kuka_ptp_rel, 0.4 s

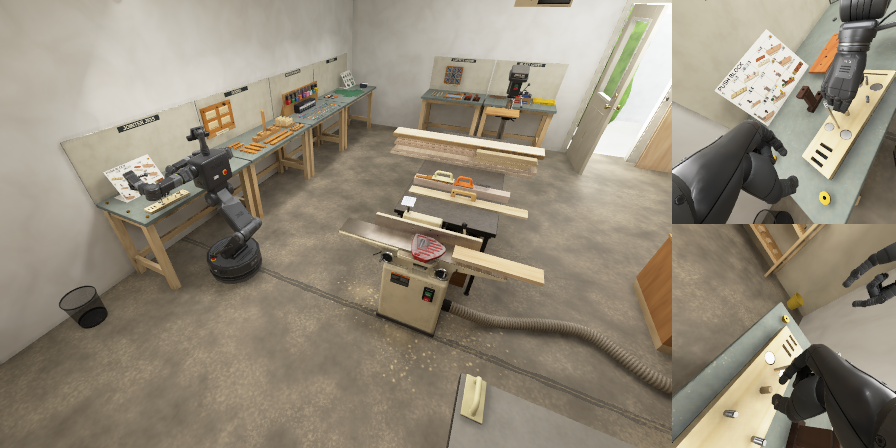R joints 79 -3 -91 90 63 -52 -1, 364 228 930, 26 2 -97, -8 100 0, 7, tips 15 31 124, 16 62 125, 6 44 74, -10 40 65, -21 38 59. L joints 73 104 -63 117 108 -60 -17, 341 432 1066, 0 0 -100, -88 48 0, 19, tips 15 -23 124, 15 -71 125, 6 -43 74, -10 -40 66, -22 -40 59. Torso joints 320. Base. Camera -1990 1597 2289, 37 -72 -59, -89 -45 -1

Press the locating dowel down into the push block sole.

R: PTP_REL {A1 9.23, A2 -0.11, A3 4.32, A4 1.47, A5 9.03, A6 -4.00, A7 0.44}
R: GRIP(7.3)
R: SET_little({little_x -0.3, little_y 0.1, little_z 1.1})
L: GRIP(19.6)
